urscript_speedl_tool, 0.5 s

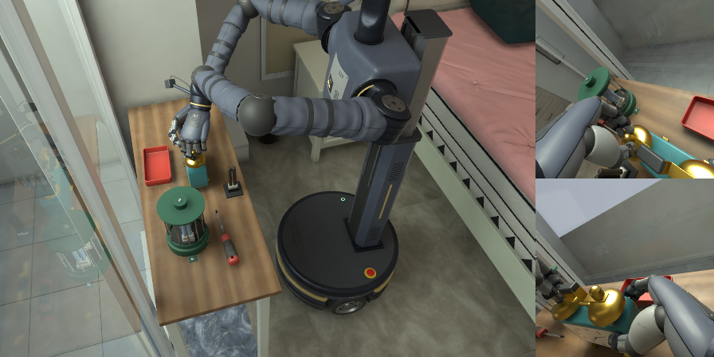R -243 1036 1031, 25 46 -85, -96 0 -29, 52, tips 15 13 124, 24 80 125, 6 80 125, -10 43 56, -22 42 51. L -211 969 918, 0 100 0, 28 0 96, 11, tips 15 -33 124, 24 -58 125, 6 -59 125, -10 -40 65, -22 -40 59. Base. Camera 1124, 1 77 64, 100 -1 0

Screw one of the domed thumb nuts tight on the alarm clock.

speedl(in_tool([0.000, 0.000, 0.000, 0.00, 0.00, 0.00]), a=5) # right
rq_move(155) # right
set_thumb([0.000, 0.000, 0.000]) # right
set_index([0.000, 0.000, 0.000]) # right
set_middle([0.000, 0.000, 0.000]) # right
set_ring([0.000, 0.000, 0.000]) # right
set_little([0.000, 0.000, 0.000]) # right
speedl(in_tool([0.000, -0.001, 0.000, -0.01, 0.00, 1.42]), a=5) # left
rq_move(255) # left
set_thumb([-0.001, -0.003, -0.001]) # left
set_index([-0.001, 0.002, 0.000]) # left
set_middle([0.000, 0.002, -0.002]) # left
set_ring([0.000, 0.000, -0.008]) # left
set_little([0.000, 0.000, -0.005]) # left
set_base([0.000, 0.000, 0.000])
